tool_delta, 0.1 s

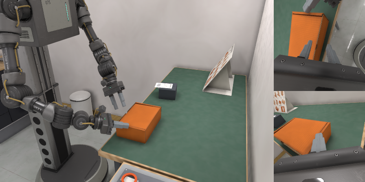R -66 570 813, 93 30 19, 20 0 -98, 0. L -105 541 953, 32 83 -45, -79 50 35, 44. Base. Camera 1476, -1 43 90, 100 3 0

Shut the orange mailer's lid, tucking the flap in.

R487499503500495500500 L466486465502504499498
